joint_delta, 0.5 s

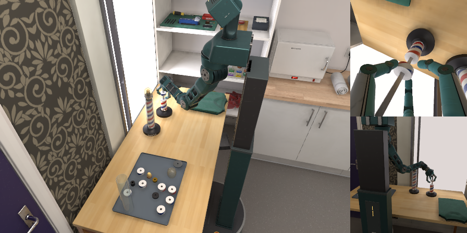R joints 39 27 72 -41 -60 -101, 488 -412 195, 32 -27 -91, 23 95 -20, 50, tips 0 -35 153, 27 16 152, -29 17 153. Torso joints 789. Base. Camera -56 1059 1271, 23 -73 -64, -96 -29 -1

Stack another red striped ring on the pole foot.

R500506391451575587499t500501500i500500500m501500500 B500500500
